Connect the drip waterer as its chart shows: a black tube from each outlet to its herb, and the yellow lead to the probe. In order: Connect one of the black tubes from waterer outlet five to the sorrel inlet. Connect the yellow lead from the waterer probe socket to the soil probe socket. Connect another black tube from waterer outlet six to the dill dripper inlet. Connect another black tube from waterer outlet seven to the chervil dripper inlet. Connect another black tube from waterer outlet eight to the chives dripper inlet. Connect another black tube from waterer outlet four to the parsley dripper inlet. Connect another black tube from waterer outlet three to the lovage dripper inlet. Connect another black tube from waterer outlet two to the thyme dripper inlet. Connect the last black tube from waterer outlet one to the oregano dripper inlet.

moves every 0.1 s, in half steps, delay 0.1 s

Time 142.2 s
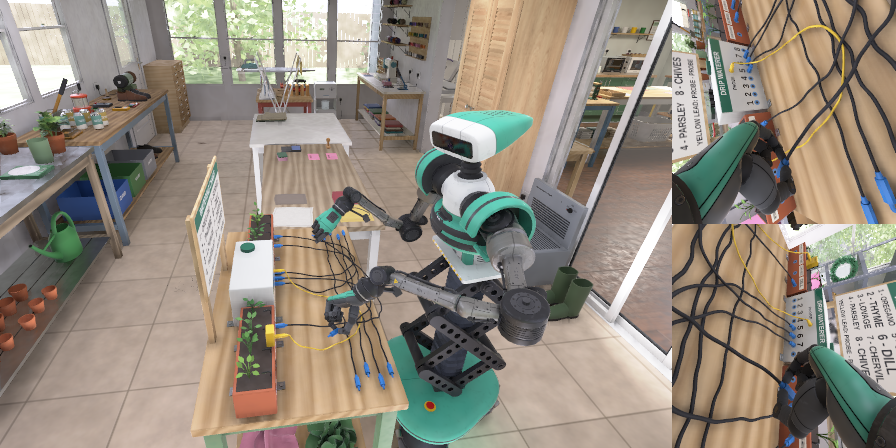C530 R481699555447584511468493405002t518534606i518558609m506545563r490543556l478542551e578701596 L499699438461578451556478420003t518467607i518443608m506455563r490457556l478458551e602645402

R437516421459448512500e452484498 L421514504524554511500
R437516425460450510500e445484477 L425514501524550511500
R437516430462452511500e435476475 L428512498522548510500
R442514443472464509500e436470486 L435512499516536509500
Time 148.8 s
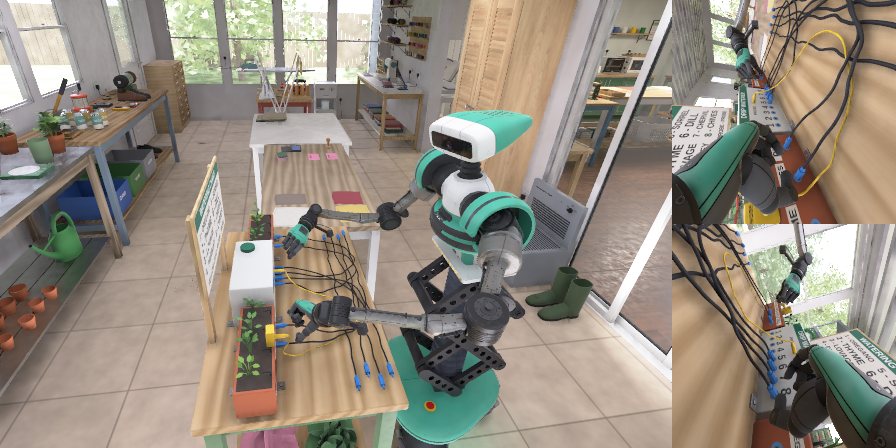C530 R459704540439572467504462408012t518528607i518566607m506543572r490542563l478540557e562692602 L479697441439578491514500401013t517473607i517433608m506457574r490460565l479461559e591651406

R547492565515552487500r500500502 L574452492501476498500
R545494566515554487500m500500501e567518531 L560480483501454498500
R543496570515556487500r500499501l501500501e562522508 L551498475501440498500
R543500570516556485500r500499501e556522493 L551504470502438501500
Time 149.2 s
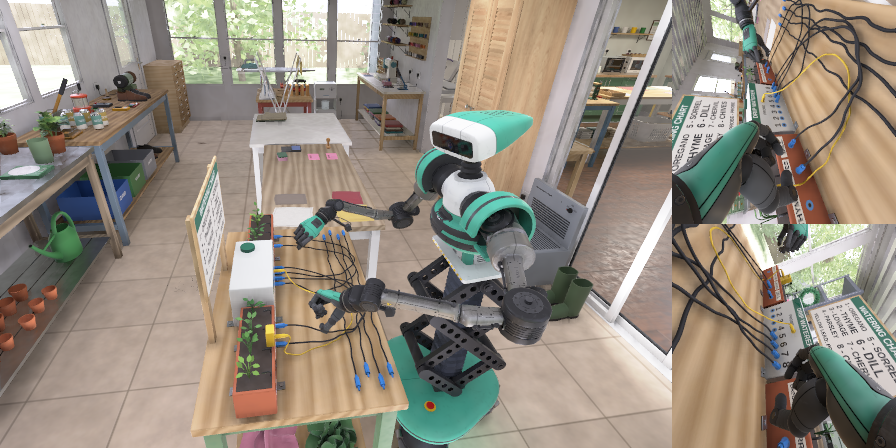C530 R468703556439579499466473410012t518528607i518567607m506544574r490541565l478540558e576696609 L493691437444579475540499408012t517473607i517433608m506457574r490460566l479461559e606642400

R540502571516556485500l500499501e548522482 L552506467502436501500
R540506571515556487500l500499501 L551506466503436499500
R539512573516558485500r500500501 L546508466502436501500
R539514573516558485500 L544508467502436501500
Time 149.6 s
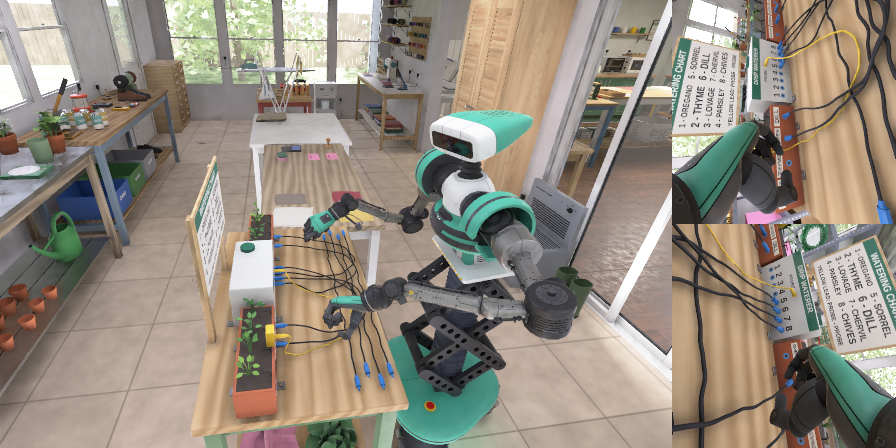C530 R478704572452583529432486428012t518528607i518567607m506544574r490540566l478539560e585700606 L504693429460579454576500435012t517473607i517433608m506457574r490460566l479461559e615637399

R538516572516556485500 L540512470502434501500
R538518572516554485500 L538522469500434500500
R535520569516552485500 L544550465500438500500
R533520563516550485500 L549576461500444500500
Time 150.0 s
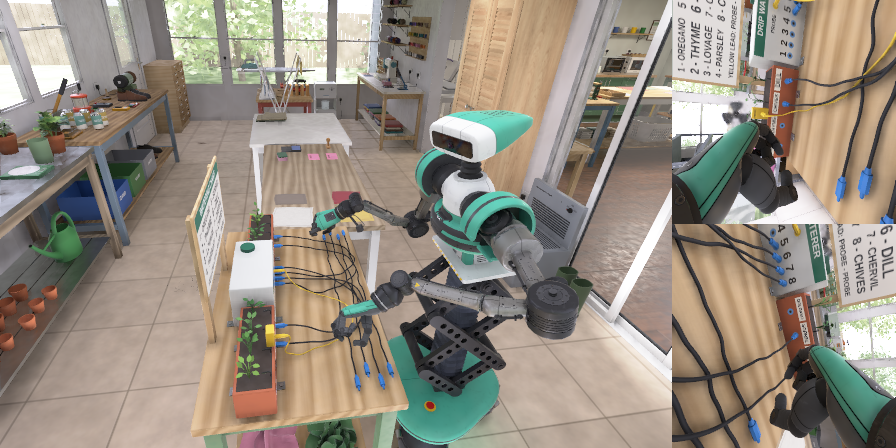C530 R487707588475582551409499459012t518528607i518567607m506544574r490540566l478539560e589702602 L513698422483580442597501474012t517473607i517433608m506457574r490460566l479461559e615638399

R525516547512538488500 L540574465500456500500
R517510530508524493500 L525556478500470500500
R509508515504512495500 L513532491499484497500
R502508505 L505514498
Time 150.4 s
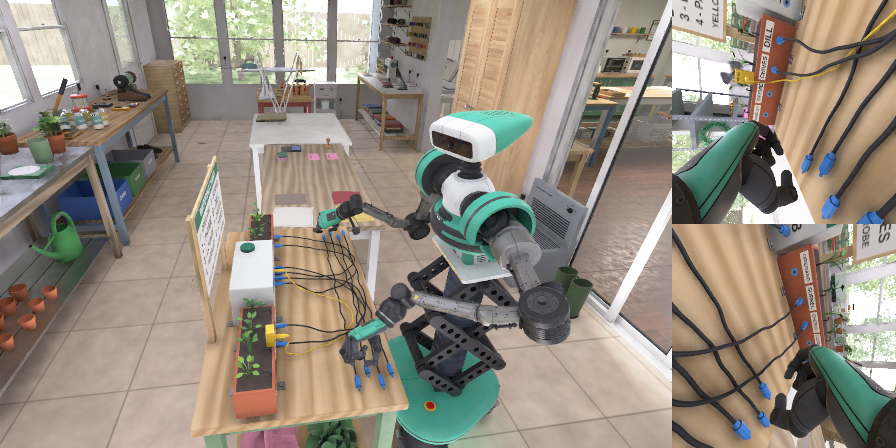C530 R491709595491580559403505478012t518528607i518567607m506544574r490540566l478539560e590702600 L520710417497580440600502497012t517473607i517433608m506457574r490460566l479461559e613643400

hold
L500502500500500500500
L500500500
hold
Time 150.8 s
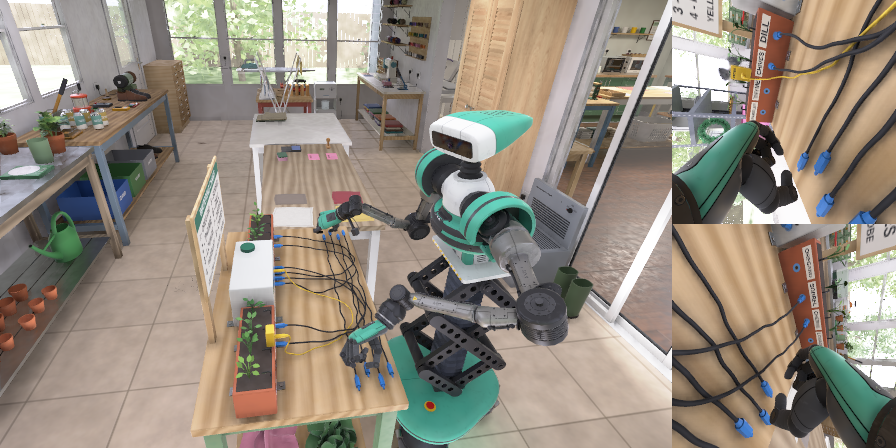C530 R491710595491580560403506478012t518528607i518567607m506544574r490540566l478539560e589702600 L520710417498580440600501498012t517473607i517433608m506457574r490460566l479461559e612643400

R499502502 L500500500
R498510510 L497510497500506500500
R496520518 L494522493500514500500
R495530522 L493530490500520500500
R495538522500498500500 L492534488500520500500
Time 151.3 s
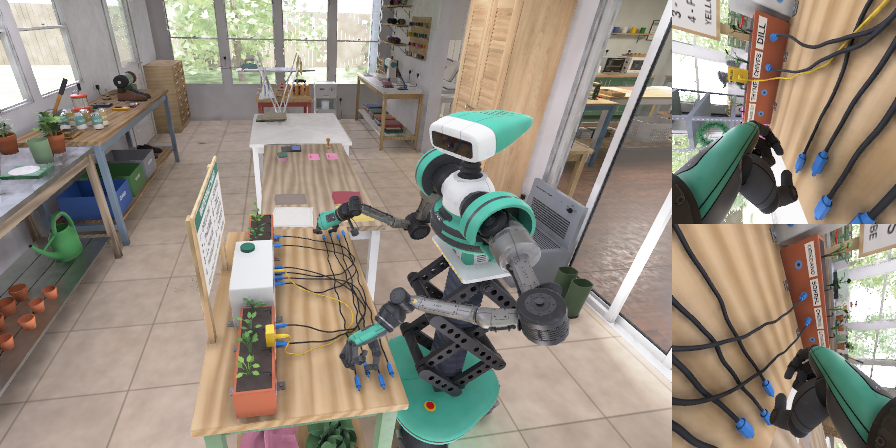C530 R491713598491580560403506478012t518528607i518567607m506544574r490540566l478539560e591702601 L519713416494580440600501491012t517473607i517433608m506457574r490460566l479461559e614643400

R496536514 L495536491
R500530504 L497534497
R500522500 L499524502
R500516500 L500514500
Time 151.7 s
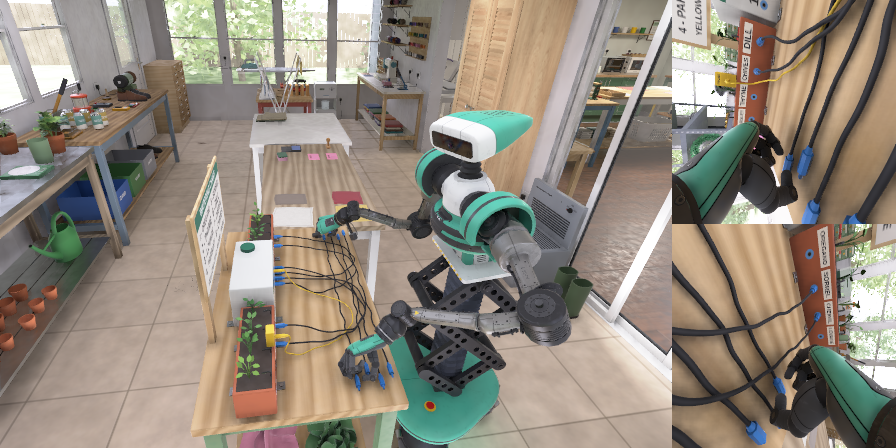C530 R490720600491580560403506477012t518528607i518567607m506544574r490540566l478539560e594702602 L518721415490580440599501484012t517473607i517433608m506457574r490460566l479461559e613645400

L500506500
Lt501500500
hold
Rt499500499
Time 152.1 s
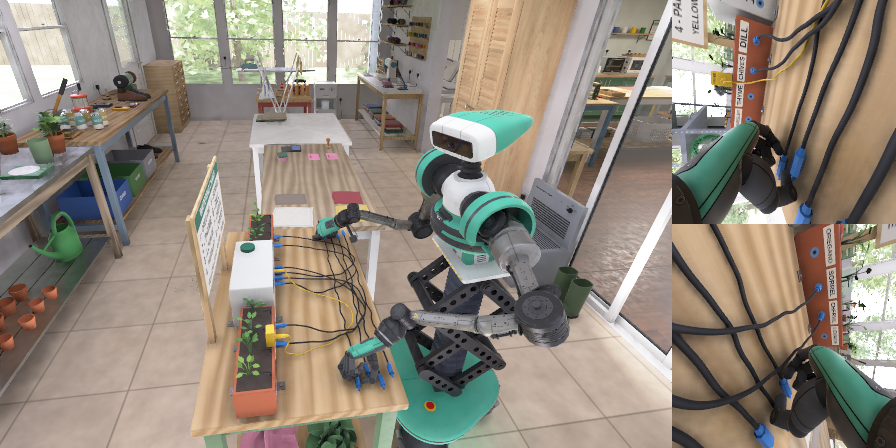C530 R490721600491580560403506477012t518528607i518567607m506544574r490540566l478539560e594702602 L518722415490580440599501484012t516472606i517433608m506457574r490460566l479461559e613645400

Rt500503499i500498500 Lt501498500i500503500
R500500500498500504500t500505500i500495501 L502502501499490502500t501495500i501505500
R500500500499500508500t500504500i500495500 L502502501499480502500
R500500500499500508500i500495500 L499502502501478503500i501505500
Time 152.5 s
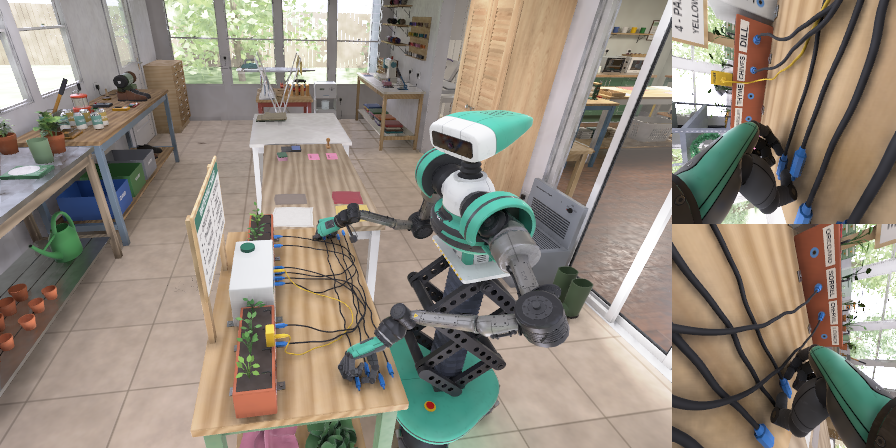C530 R490721600489580559403504477008t517531606i518563608m506544574r490540566l478539560e595702602 L518722415492579440599502489008t517470606i518436608m506457574r490460566l479461559e612647401

R500500500499500506500t500501500i501495500 L500502500501480503500i500505500
R500500500t501502500i501495500 L500502500499486502500t500499500i500505500
R500500500499500502500t501503500i501495500 Lt500498500i500505500
Rt500502499i500497498 Lt501499499i501502499
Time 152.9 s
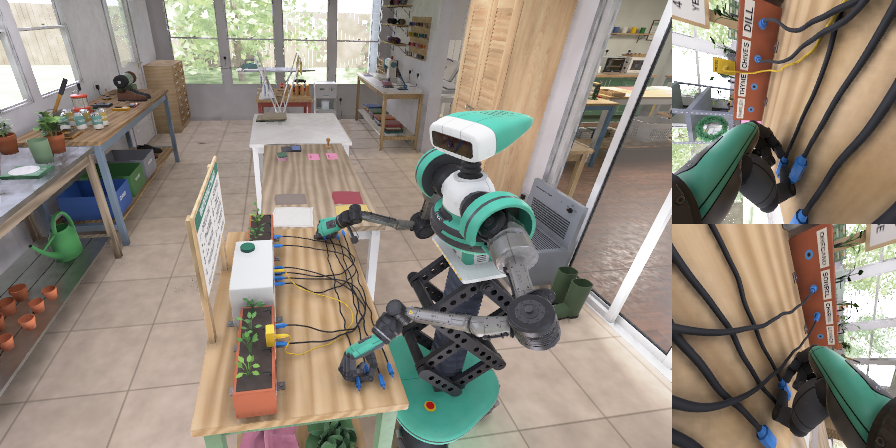C530 R490721600486580559403500477004t517533607i519558608m506544574r490540566l478539560e597702602 L518721415497579439600504500004t517468606i518441608m506457574r490460566l479461559e610649401

Rt501508496i501491495m500500498r500500497l500501498 L503502499t502493496i502507495m500500498r500500498l500500498
Rt502515492i503486491m500500497l501500497 Lt502487493i502512492m500500497r500500497
Rt502516491i503485491m500500497r500500497l501501497 Lt502487493i502513493m500500497l501500497
R500498500m500500497r500500497l501501497 L500498500t502486493i503514493m500500497r500500497
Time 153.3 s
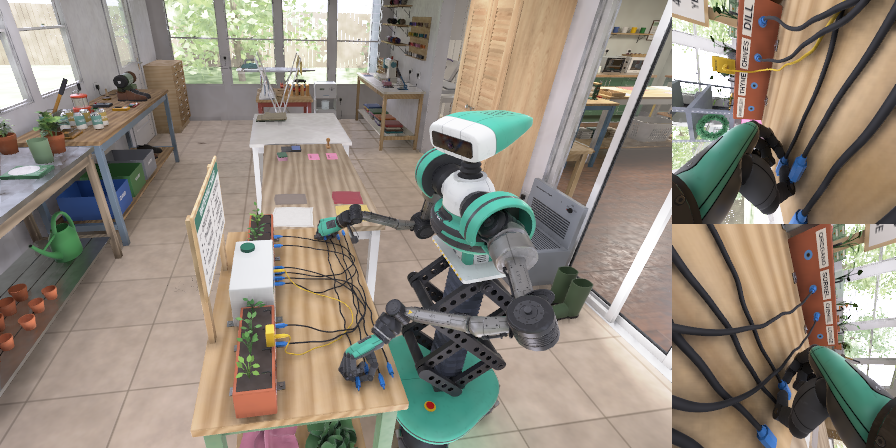C530 R490721600486580559403500477003t517533607i518558608m506544572r490540564l479539558e597702602 L518722415498579439600503500002t517466606i518442607m506457572r490460563l479461557e610649401

R500492500t502516491m500500497r500500497 L500492500m500500497r500500497l501499498
R504478500i503484490m500500497r500500497l500500498 L504478502t502486492i502514492m500500497l500500498
R509460500m500500497r500500497l500500498 L507460503t502489494i502510494m500500497r500500497l500500498
R517446501 L517446506499500497500t501494497i501506497m500500497l500500498
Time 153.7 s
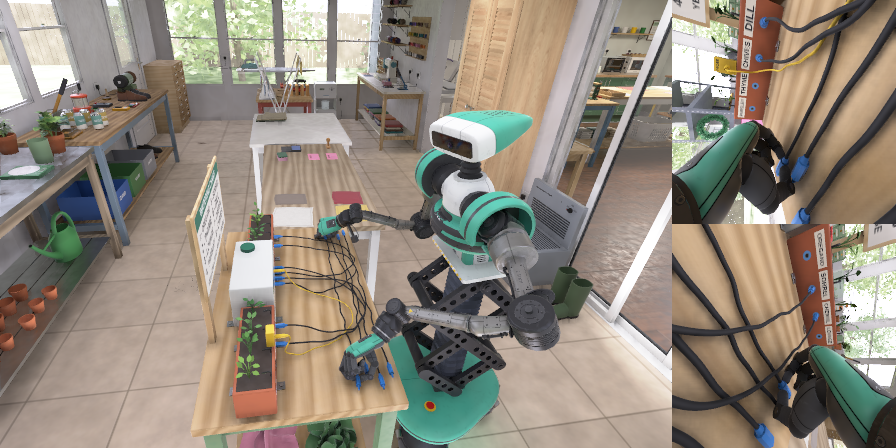C530 R490718600486580559403500477003t517533607i519557608m507544568r490540560l479540555e596702602 L519719415498579439600503500002t517466606i519442608m506457568r491460560l479460555e611647401

R525440503504500495500m500500497r500501497l500501498 L526438505499498493500m500500497r500499497l500499498
R540438505511502481500 L540432509496496476500t501493496i501507496m500500497l500499498
R552436506518502466500 L553430513493494457500t501491495i501509495m500499498r499499498
R567444508521502459500m500501498r499501499l500501498 L568438515492494446500t501490495i502510495r499499499l500499499
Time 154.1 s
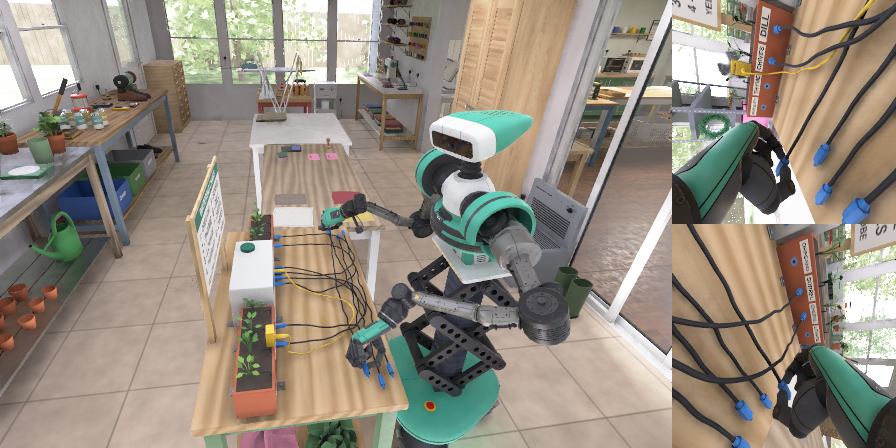C530 R497706600493578562403509478003t517533607i518557608m507544565r490541557l478541552e591702604 L526706417507578437600493502002t518466606i518442608m506457564r491459557l479459552e613641400

R575456510524502458500 L576452517493492444500t501488494i502511494m500499499
R571474508522502462500e475496502 L572472515494492451500t501487493i502513493m500499499r500498499e479500502
R560486508517502468500t502517490r500501499e497514453 L565488512493494457500t501485492i503514492
R551494503515502472500e516528393 L555496510493496462500
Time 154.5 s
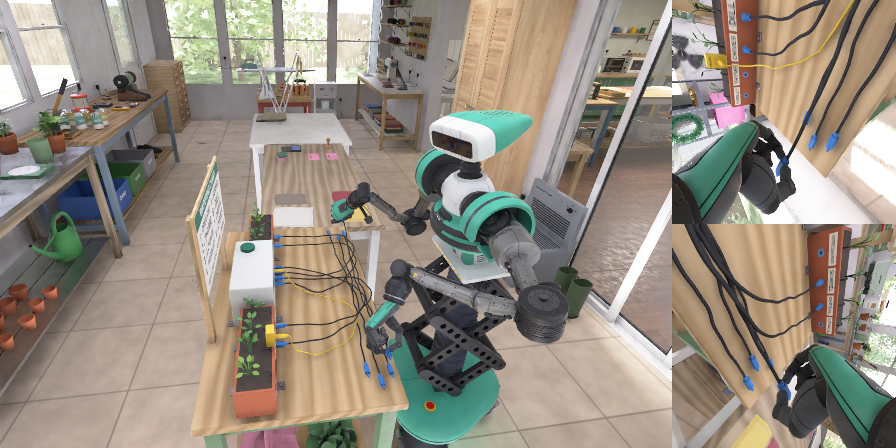C530 R512697602513567573409537482003t518533607i518557608m507545563r490542556l478542551e587702602 L541697420536567435591459508001t517466606i524443608m506455563r490457556l478458551e610641400

R532496473513490475500e512522391 L529498504495508472500t503485492i497514491
R507498435511474481500e497508424 L496498498499522482500t505485492
R475498405507462490500e480500451 L463498490502536495500t505485492i503515491
R453498386502454496500 L439498485507546503500t504488494i502512493
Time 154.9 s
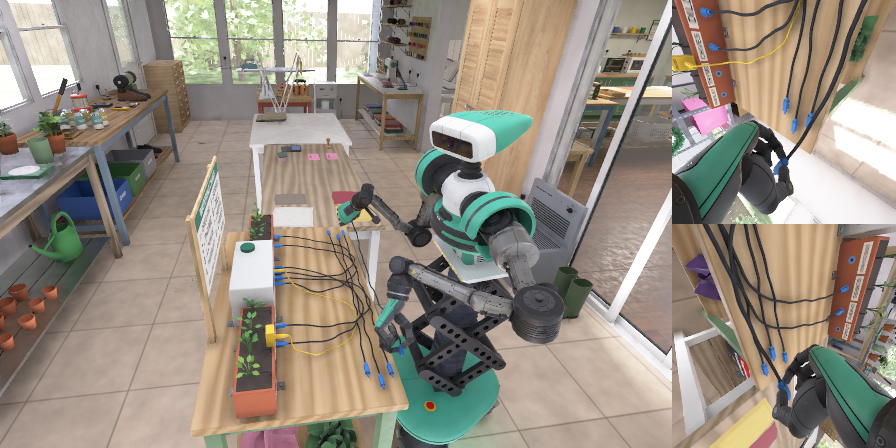C530 R517697594514559580418552476003t518533607i518557608m507545563r490543556l478542550e587704585 L545696420540558429583444501002t516466606i519443608m506455563r490457556l478458551e609641400

R442498377500450500500 L425496481508550510500t503487493i503513492
R441500374499448502500 L422498478508550512500t502485492i503514491
R440502376497448501500 L422500478508550512500t502484491i503515490
R439504378497448501500 L422502478510552511500
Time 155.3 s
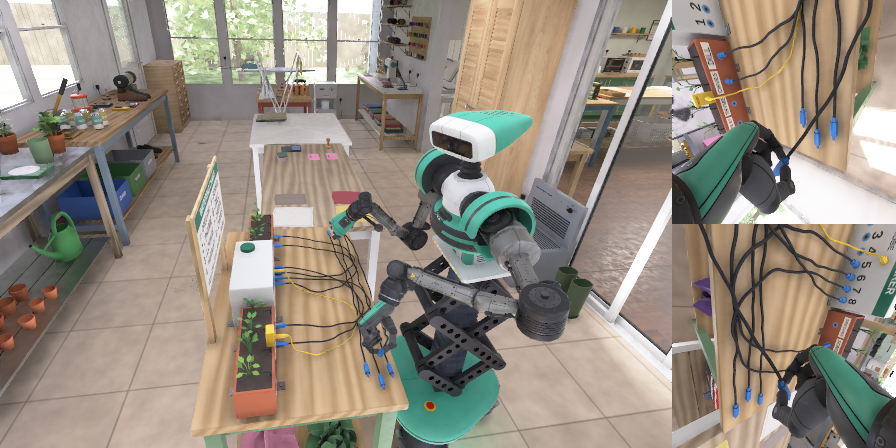C530 R504697569486558580432553450003t518533607i518557608m507545563r490543556l478542550e579702577 L529696416510563423581450469002t518466606i518443608m506455563r490457556l478458551e612639400

R439504378494448499500e454484475 L422506478515554511500
R439506378493446497500e433476502 L423508476517556510500
R439510378489444495500e416464525 L424508474520556509500
R439514382490444493500e408454533 L422508473520556509500
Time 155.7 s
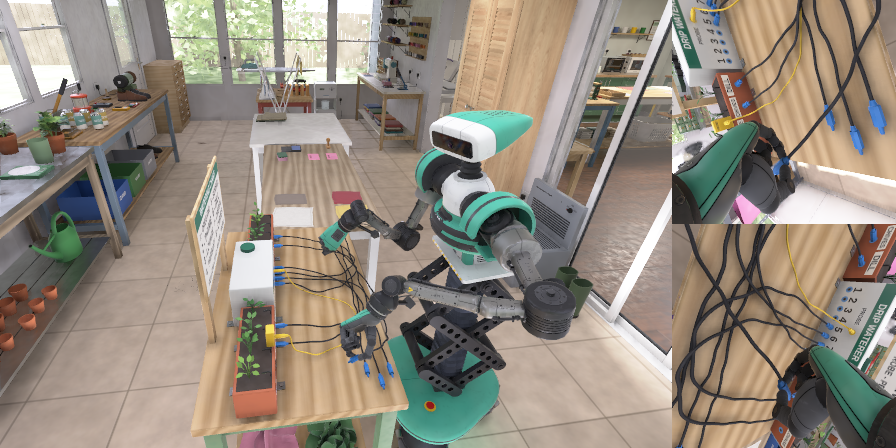C530 R490698543459561568456552427003t518533607i518557608m507545563r490543556l478542550e565697576 L512698412479571433565459436002t517465606i520443608m506455563r490457556l478458551e613638399

R438516384489444491500e407444526 L422512473521556507500
R438516384489444491500e409434516 L420514472521556507500
R439516389487446490500e415426508 L422514473522556510500
R439516398488448492500e432430489 L428514476520552509500
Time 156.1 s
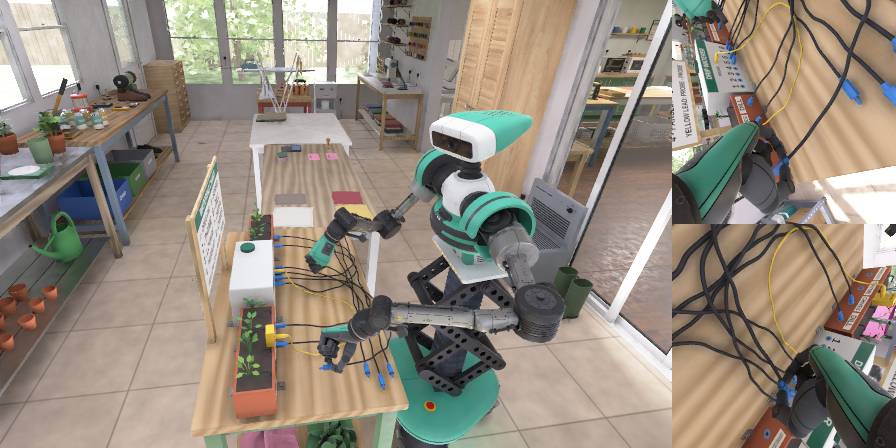C530 R476701518441567545491549413003t518533607i518557608m507545563r490543556l478542550e547684579 L495701407454578457537473411001t517465606i520443608m506455563r490457556l478458551e603644401

R443514423490462493500e457450474 L436514482515538507500
R449512448491476496500e476466465 L440512488508522506500t503486492i502514491
R453512472 L449514492503510503500t503490495i501510494l500500499
R456510486 L455510493t502493497i501508496
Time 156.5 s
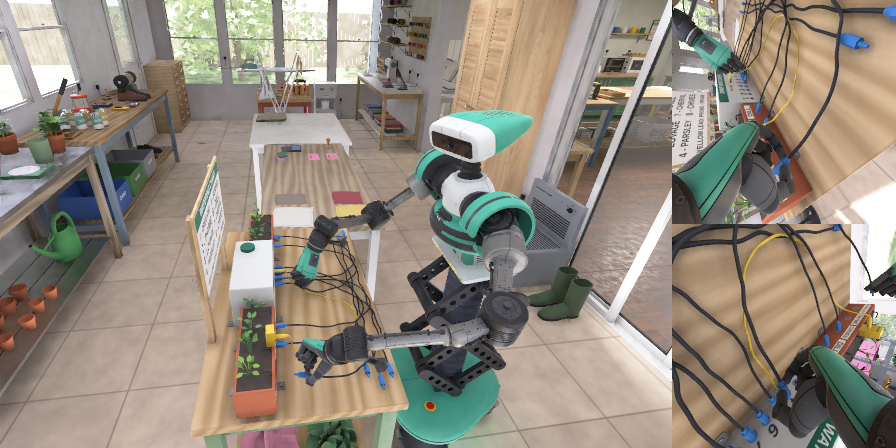C530 R465705503436572527513545412003t518533607i518557608m507545563r490543556l478542550e540675572 L481704404443579477516483403002t518466606i518443608m506455563r490457556l478458551e589651407

R469508495 L471510496
R486504498 L486504498i501507496
R496502498
R500500500
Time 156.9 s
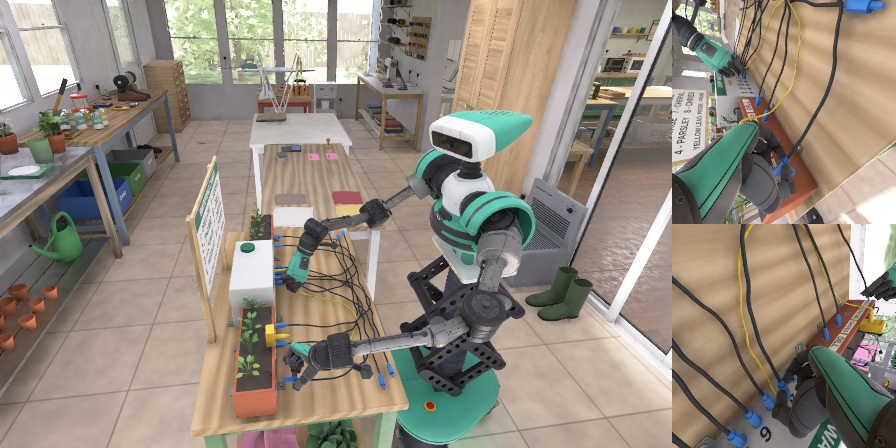C530 R459706502436572526514544411003t518533607i518557608m507545563r490543556l478542550e539673570 L475706403442578477515483403002t519466607i519443608m506455563r490457556l478458550e584652410

L502500501
hold
hold
R499512497501498498500 L500514500501500492500
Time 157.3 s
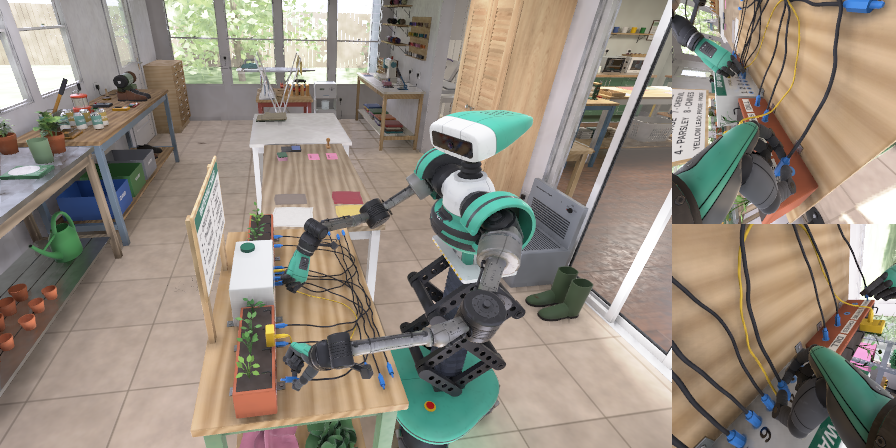C530 R459707502435572525514544411003t518533607i518557608m507545563r490543556l478542550e539673570 L475706403442578477515482403002t519466607i519443608m506455563r490457556l478458550e584653409

R495526496500496496500 L499530502502500486500
R494532493500496496500 L494538504503498484500
R494528495500496496500 L493532501501498487500
R495518496 L493520501
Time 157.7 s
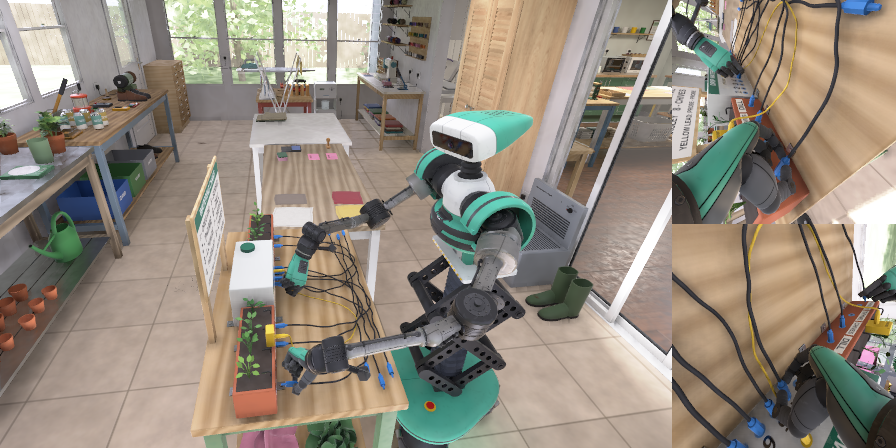C530 R459712501437573524517544412003t518533607i518557608m507545563r490543556l478542550e539673568 L475712404450584478514483403002t519466607i519443608m506455563r490457556l478458550e577654414

R492508499 L496510500499500497500
R492502499 L494502499
R492500499 L492500499
R492498499 L491500500
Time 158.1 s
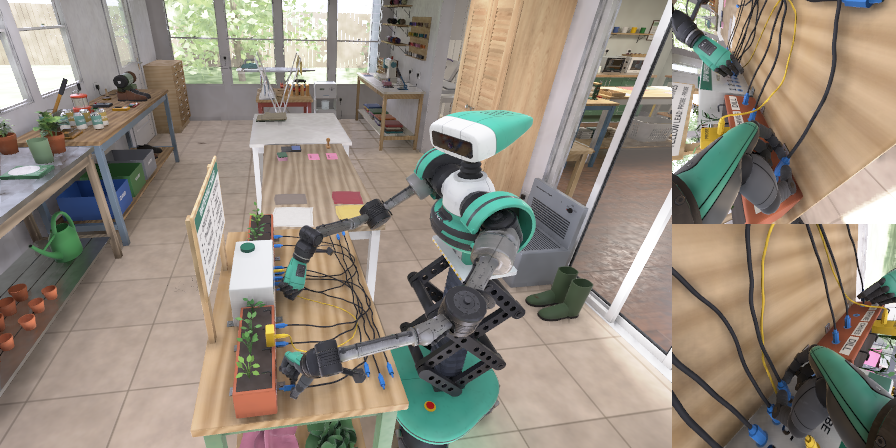C530 R457714500437574524518544412003t518533607i518557608m507545563r490543556l478542550e539671567 L474714403451585478514482403002t519466607i519443608m506455563r490457556l478458550e574654416

R492498499 L494500499
R494500499 L494498499
R494500499502500501500 L494498499502500501500
R494500499510498507500e494490499 L494498499506500507500
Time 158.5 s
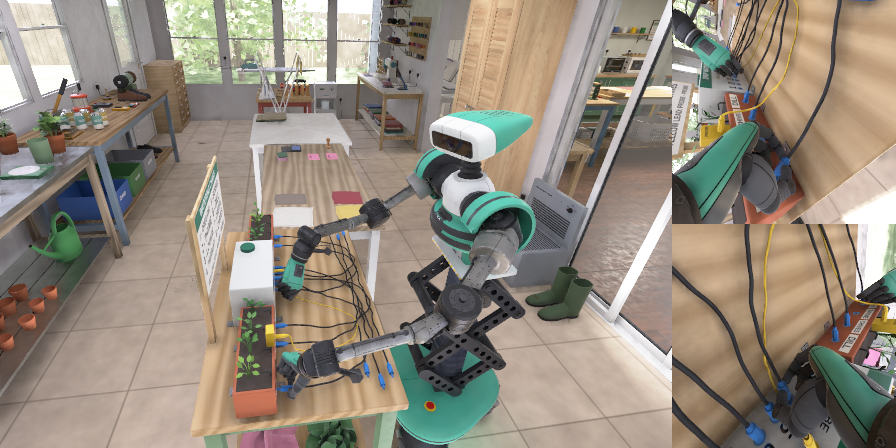C530 R456714500437574524518544412003t518533607i518557608m507545563r490543556l478542550e538670566 L472714403452585478514482403002t519466607i519443608m506455563r490457556l478458550e572654417

R494500499517494512500 L495498498509502513500
R494500499519492517500e493488501 L495498498510502518500
R492500499514492517500 L495496498506502520500t500491495i501509495
R491498500493494510500 L492496499495502515500t500489494i501510494
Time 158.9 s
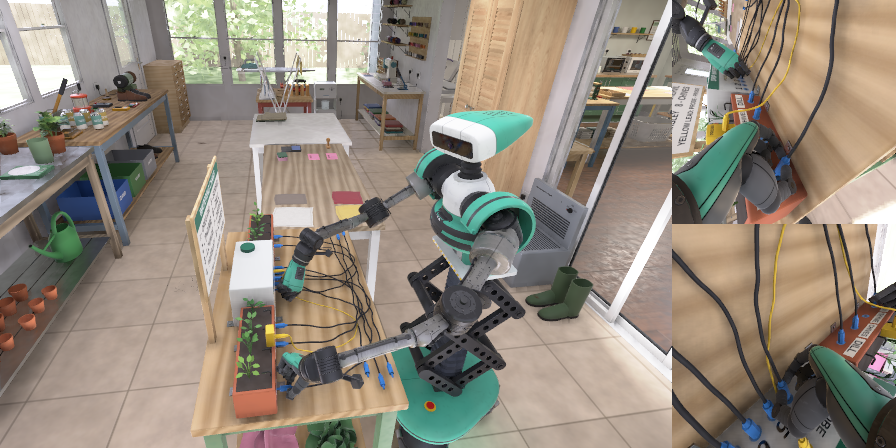C530 R455713500430565528517554418003t519533607i518557608m507545563r490543556l478542550e537669566 L471714403444581483514489402002t519466607i519442608m506455563r490457556l478458550e575656416

R491498500472494503500 L491498500482502510500t500488493i502512493
R492498503476496500500 L493496501485500504500t500486493i503513492
R493498501488498501500 Lt499485492i502515491
Lt499484491i501515490
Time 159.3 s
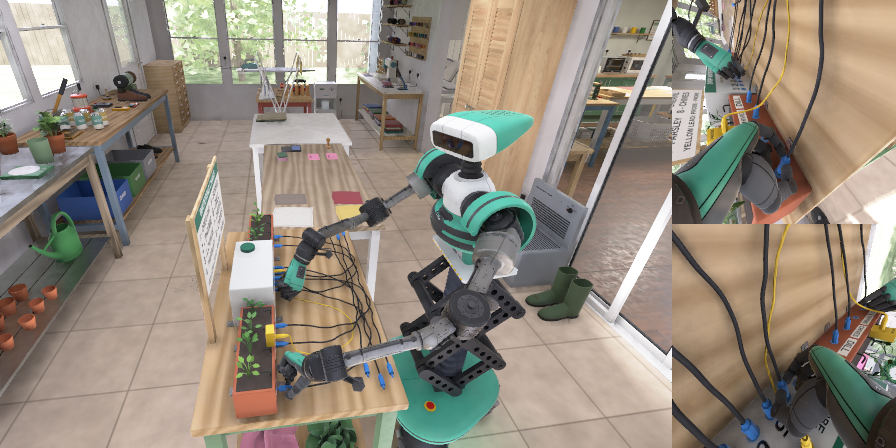C530 R454713499427566518518544412003t520533607i518557608m507545563r490543556l478542550e539672571 L471713403439576478514483403002t520466606i519442608m506455563r490457556l478458550e578657414

L496498498
hold
Rt501523485i505479485 L496498500t500478486i503521485l500500501
R492498503t501525484i505478484 L492496499t501476485i504522484
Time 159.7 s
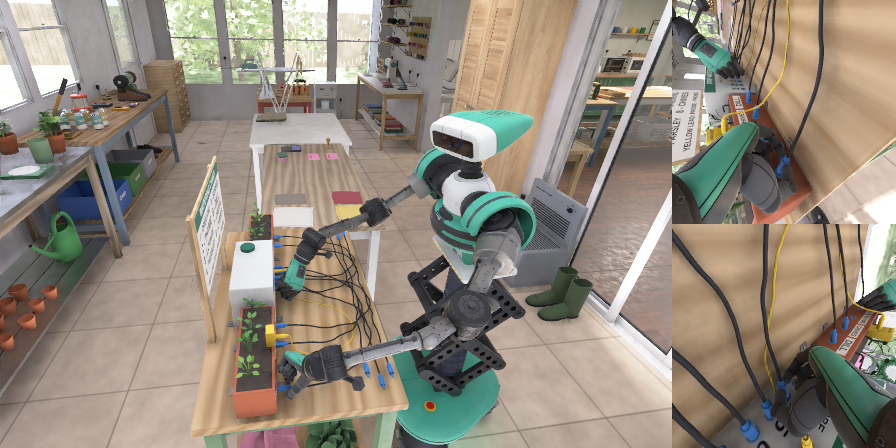C530 R454713499427565518518544412003t520533607i518557608m507545563r490543556l478542550e539673571 L471713403439576478514483403002t520466606i520443608m506455563r490457556l478458550e578657414

R489496504 L490496498t501476484i504523483
R485496504t501525483i505477483 L488494497
R483498503 L486494496
R483498503 L485496495
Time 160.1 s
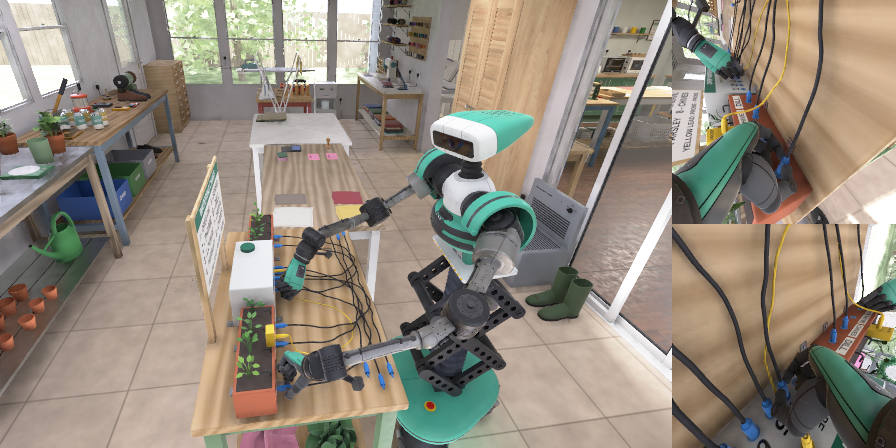C530 R454713500427566518518544412003t520533607i519557608m507545563r490543556l478542550e538672571 L470713403439576478513483402002t520466607i519442608m506455563r490457556l478458551e577656415

R481498502 L483498494
R479498503
R479498503 L484498493
R479500503
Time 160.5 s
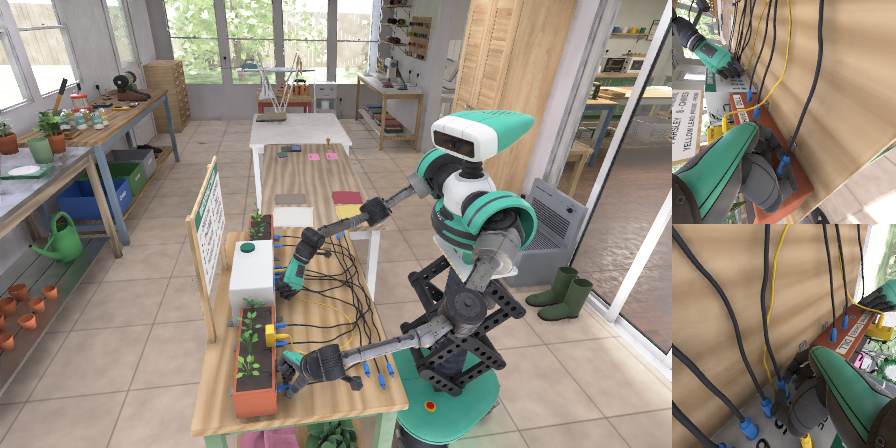C530 R453712499426565518518544412003t521534607i519557608m507545563r490543556l478542550e538672571 L470713403439576478513483402002t522465606i519442608m506455563r490457556l478458551e575656416

L483498494
R478500505
L483498494
R476502504
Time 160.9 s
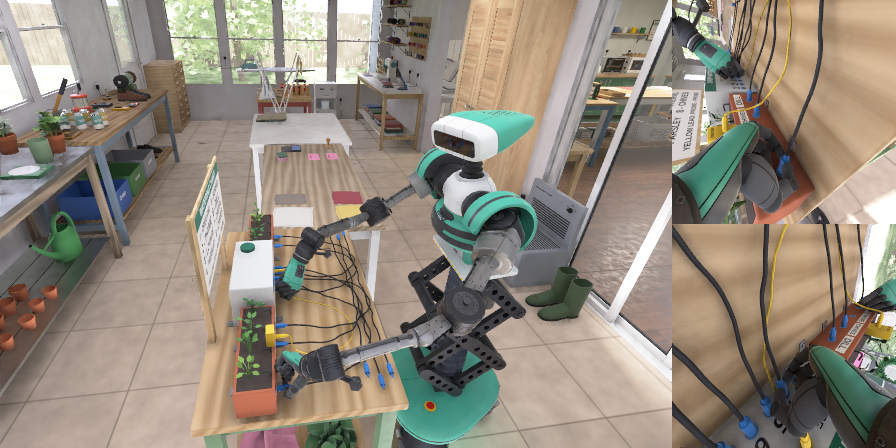C530 R453712499426565518518544412003t521534607i519557608m507545563r490543556l478542550e538671570 L469713403439576478513483402001t522465606i519442608m506455563r490457556l478458551e574656417

R479502503 L485500495
hold
hold
hold
R485502504 L489500495
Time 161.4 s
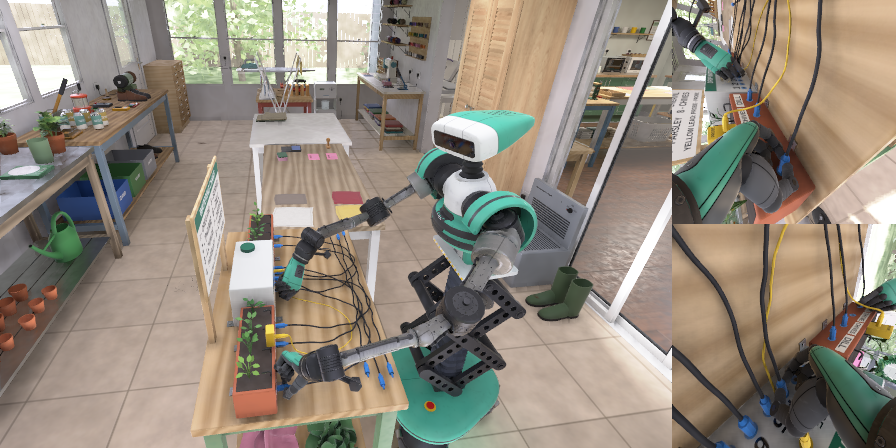C530 R452712499426565518517544412002t521534607i519557608m507545563r490543556l478542550e538671570 L469713403438576478513483402001t522465606i519442608m506455563r490457556l478458551e574656417

R489502506503500497500 L491500496502498501500
R489504506526500501500 L490500493514498502500
R488504503545500503500e483454451 L488498492527498503500
R485502504539500502500e483454459 L488498492523498502500
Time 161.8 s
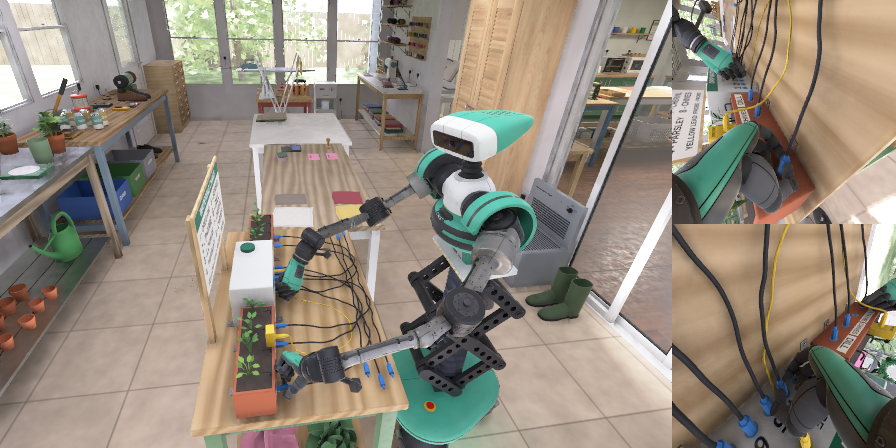C530 R453712499425561524516553417002t521534607i519557608m507545563r490543556l478542550e537668566 L469713403438576483513489401001t522465606i519442608m506455563r490457556l478458551e572657418

R484500506513500500500e488472488 L487498494504498500500
R485498509476500494500e495504531 L489498495471498496500
R484498510449500488500 L488498497446496493500
R483498512457500489500 L488500497454496495500e520482476
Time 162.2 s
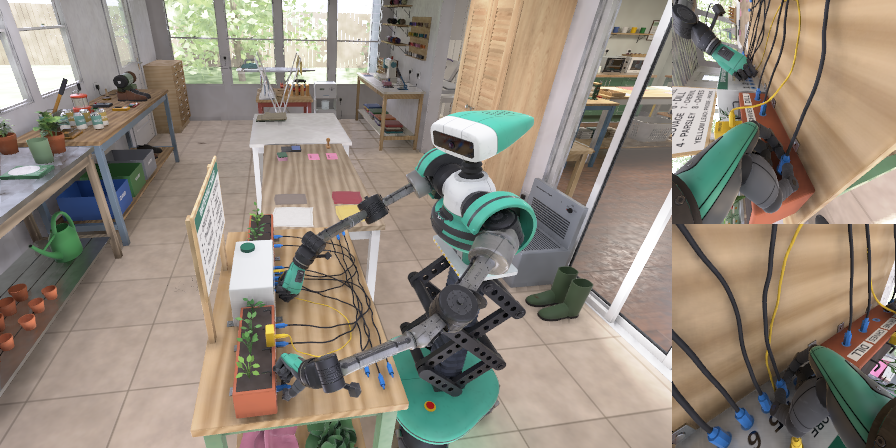C530 R452712499425562523516552416002t521534607i519558609m507545563r490543556l478542550e536669571 L468713403438576479513483402001t522465606i519442608m506455563r490457556l478458551e575656416

R482500510483500494500 L487502494482498496500
R482504505520498500500 L487504490517498501500
R482506505547500504500 L486504487544498505500
R482504505548500504500 L487504490546498505500
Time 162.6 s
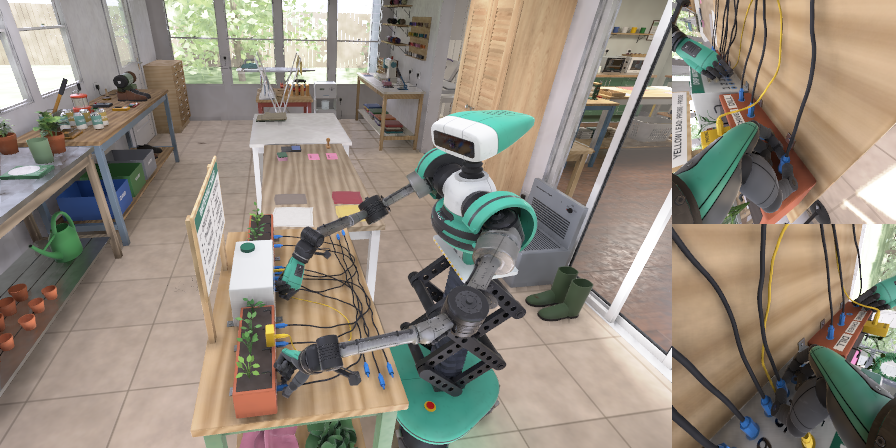C530 R452712499426563521517548414002t521534607i519558609m507545563r490543556l478542550e536667568 L469713403438575476513479403001t522465606i519441609m506455563r490457556l478459551e573656417

R481502507528500502500 L485502493527498503500
R481502507497500497500e490486507 L486500496495496498500
R483500508465500491500e493506545 L485500500461496493500
R482500510450500488500e499522559 L484502501449496492500
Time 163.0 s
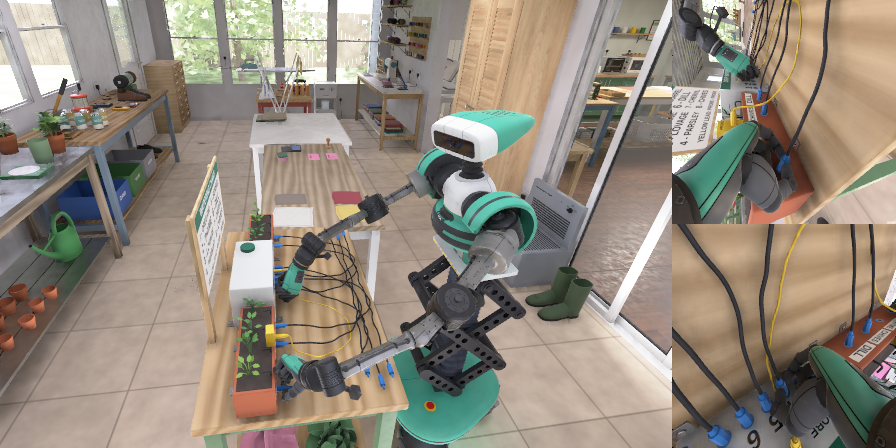C530 R452712499425560528516557420002t521534607i519557609m507545563r490543556l478542550e535666569 L468713402438577484513490401001t521465606i519441609m506455563r490457556l478458551e573656417

R482500510465500491500 L484502501463498494500
R481502507 L486504498488498497500
R482502505503498497500 L485504495513498501500
R482502505509498500500 L485504493523498502500
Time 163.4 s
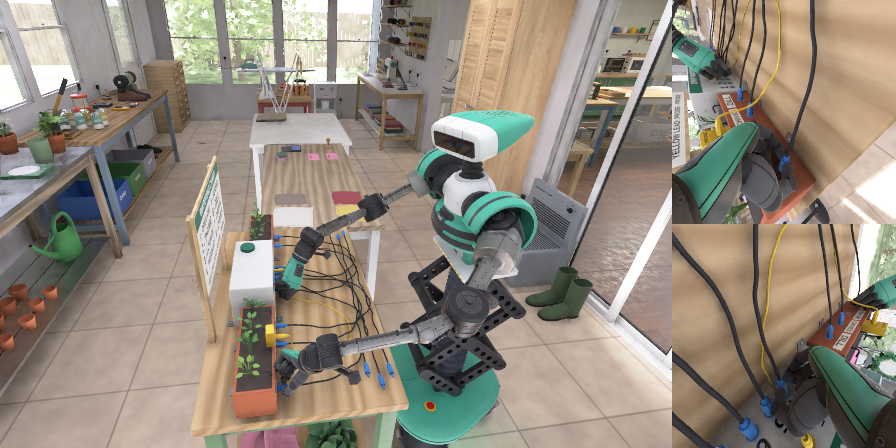C530 R452712499427566516517540410002t521534607i519558609m507545563r490543556l478542550e535669573 L469712402439573470513472405001t522465606i519441609m506455563r490457556l478459550e576655415

R482502505507498499500 L485502495518498499500
hold
hold
R483500508t500525483i505476482 Lt500478486i505523483
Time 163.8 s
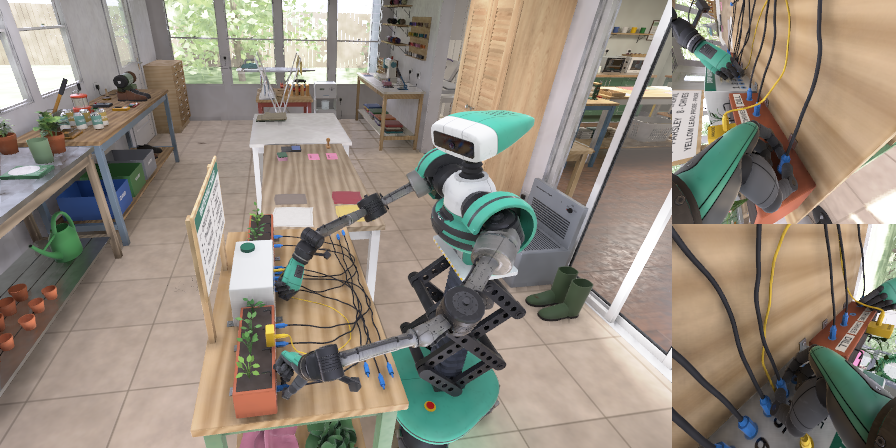C530 R452712499426565518517543411002t521534607i519558609m507545563r490543556l478542550e535668573 L468713403438575478513482402001t522465606i519441609m506455563r490457556l478458551e574656417

R491498505t500522486i505479485m500500501r500500501l500499501 L492500499t499489494i502513493
R499496502t498511494i502491493m500499505r500498503l500500503 L498498499t500501500i500501500
R501496503t497498499i500504498m500498508r500498506l500499505 L498496499i500499500
Rt497493501i499508499m500500506l501498505 Lt500502500i500498500
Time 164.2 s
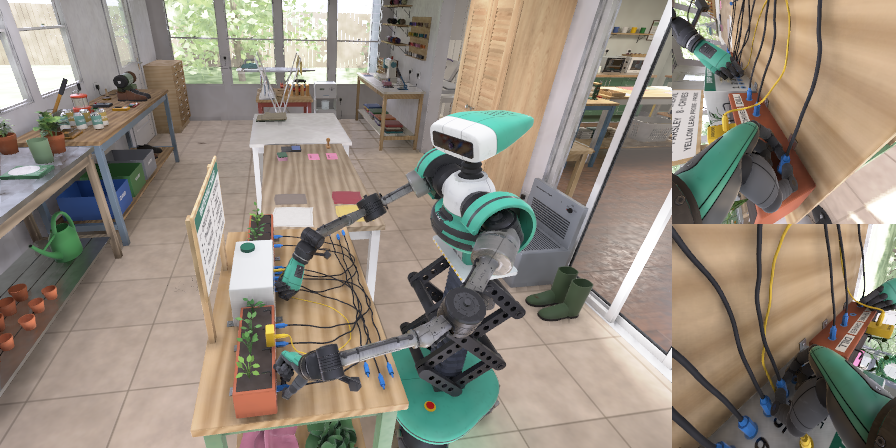C530 R452712499426565518516544412002t521534607i519558609m507544566r490541558l478542552e535668574 L468713403438575478513482403003t522466606i518441609m506455563r490457556l478459551e576656415

R502494501t496492501i498509499m500500506 L501494503t500502500i500498500
R506488501t497492501r500500502l500500502 L506490505t500503500i500497500
R519476502t497495499i500502500r500500502l500500502 L515482505t498506500i500493499m500501505r500500503l500500502
R534462507t497496498r500500502 L529470504t497504500i499495498m500501506r500502506l500500503
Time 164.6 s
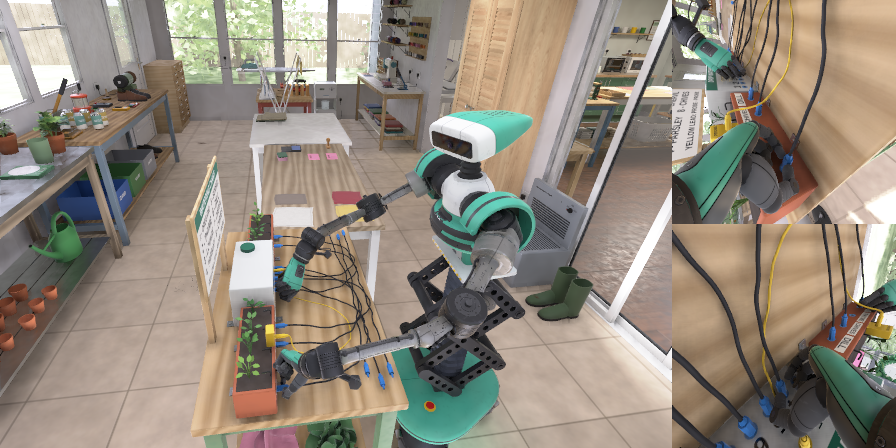C530 R454711499426565518517544412013t518528608i517567607m507543573r490540563l478540557e535669575 L469711403439576477514482403007t522469606i518438609m506455563r490457556l478458551e578655414

R556440512501500498500r500500502 L550448505t496502500m500500506r500504505l501503504e564472456
R575424514t498499499i500499500r500500502l501500501 L568432509m500500506r500502505l501502505
R584420523501502498500t500501500 L577424513m500501505r500500503l500500503
R581430539498508499500t502503500r500500501 L578428516502498501500m500501504r500499503l500499503
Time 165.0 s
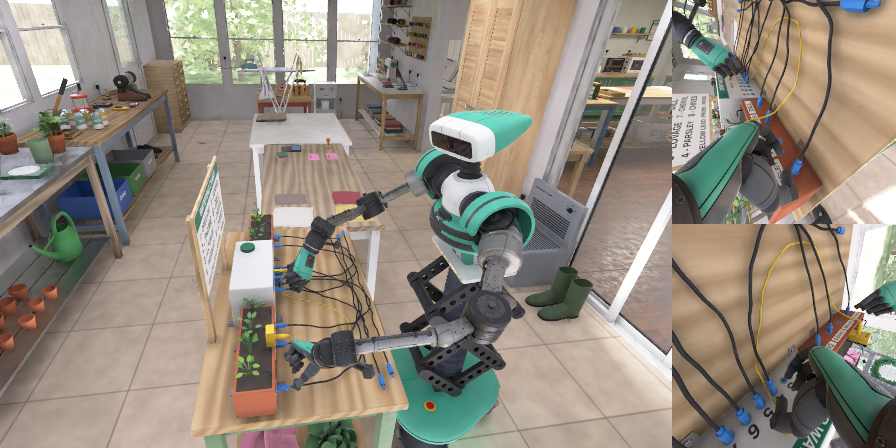C530 R466698501426565518517543411015t515525606i518566608m507543574r490540565l479540559e536670584 L480700404439575477514482403012t518472606i517434608m506456571r490460563l478461557e594648404

R562456576493528501500l500499501 L570448521503482499500m500500502r500500502
R543484612486546502500 L561470526504464500500l501501502
R534502634481556502500 L551490532504452500500r500501501
R529506639480558504500 L548500535505446502500
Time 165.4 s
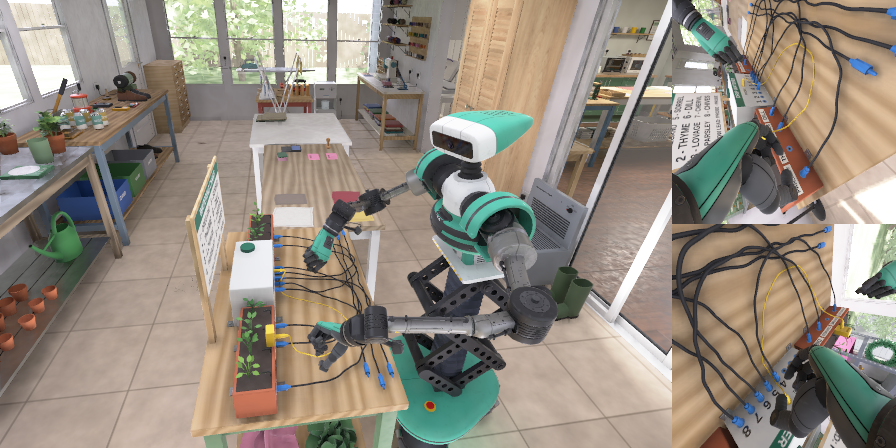C530 R477691519430566528497536407013t517527606i518566607m507543574r490540566l479539560e542675602 L494691408443576468531483406012t518472606i517433608m506457574r490459565l478460559e610639400

R527506638482558505500 L545504536505442502500
R526506635482558505500 L546506534505442502500
R526506637482558505500 L543506535505442504500
R526508641483558503500 L542506532506440505500
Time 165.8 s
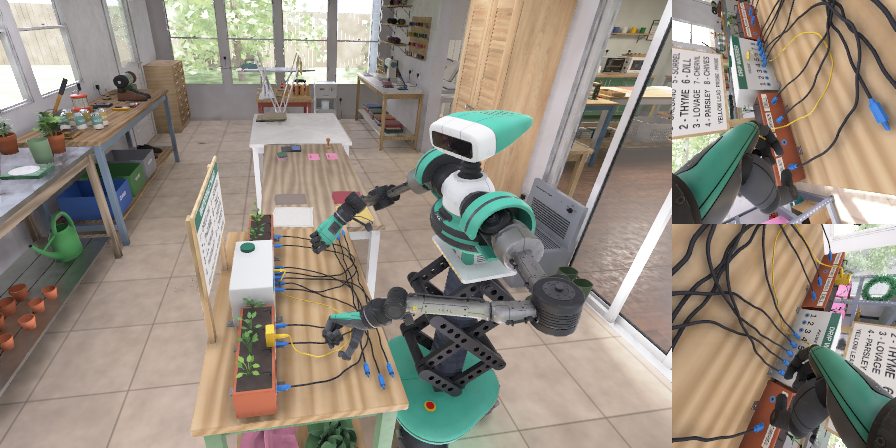C530 R484692547442568544459522412012t517527606i518566607m507543574r490540566l479539560e556677621 L504692415459576450565487425012t518472606i517433608m506456574r490460566l479461560e618634399

R525508643483558503500 L541508532506440505500
R526510641482560505500 L539510531505440502500
R527522640482558505500 L537518530505440502500
R526538637482556505500 L538526528505438504500
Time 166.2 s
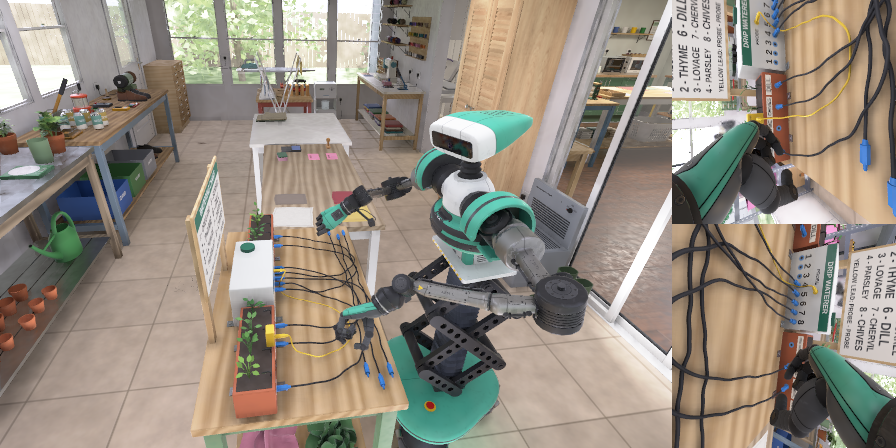C530 R490693577460573555426510433012t517527606i518566607m507543574r490540566l479539560e572670639 L514694422480578440590491458012t518472606i517433608m506456574r490460566l479461560e616636399

R522556626485552504500 L542550528503440503500
R519568612486546502500 L544570529504446502500
R515560584490536502500 L535570525503458499500e460548510
R512542556494524504500 L521552516503472499500e469536510
